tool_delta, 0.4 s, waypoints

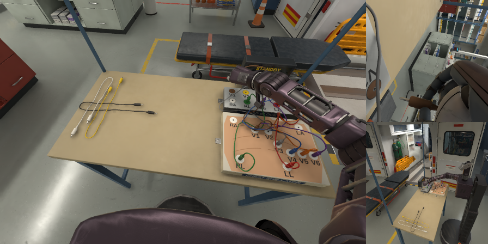R 225 427 498, 24 57 78, -95 -3 31, 2, tips 13 27 90, 16 46 92, 5 38 53, -8 36 47, -18 35 43. Base. Head 8 57. Camera 1383, 0 84 54, 100 0 0

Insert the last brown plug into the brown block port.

R522499517500500500498t502508496i501491494m500500500r500499501l500499500 B500500500 E500500
